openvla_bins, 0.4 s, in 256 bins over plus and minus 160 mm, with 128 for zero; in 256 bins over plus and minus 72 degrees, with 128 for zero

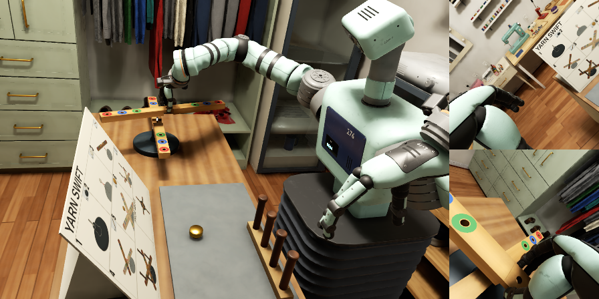R -189 -138 1124, -12 86 49, -49 -48 72, 27, tips 14 19 104, 18 58 106, 4 59 105. L 164 85 407, -13 86 50, 96 -1 27, 81, tips 13 10 103, 18 -89 104, 3 -90 105. Base. Camera 626, 13 -86 -50

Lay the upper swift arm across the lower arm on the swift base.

105 118 140 126 147 139 39 128 128 128 128 128 128 128 128 128 128 128 128 128 128 128 255 128 128 128 128 128 128 128 128 128 128 128 128
